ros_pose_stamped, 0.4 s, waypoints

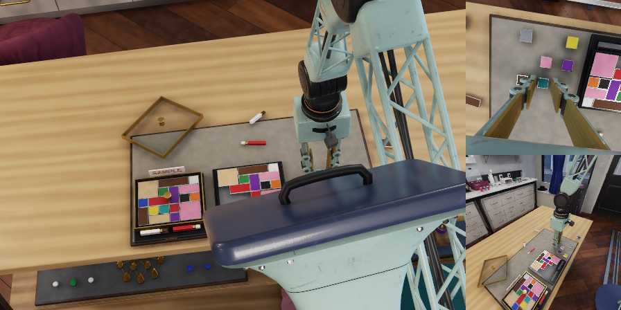R 714 115 844, -1 0 -100, 0 100 0, 36. Base. Camera -291 300 2301, 60 1 -80, -9 -99 -8
pose: {position: {x: 0.7143, y: 0.1145, z: 0.8444}, orientation: {x: 0.001, y: -1.000, z: 0.000, w: 0.003}}
gripper: {position: 0.0358}
base: {forward: 0.0000, left: 0.0000, turn_left: 0.000}

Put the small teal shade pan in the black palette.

pose: {position: {x: 0.7145, y: 0.1145, z: 0.8418}, orientation: {x: 0.001, y: -1.000, z: 0.000, w: 0.000}}
base: {forward: 0.0000, left: -0.0002, turn_left: 0.000}
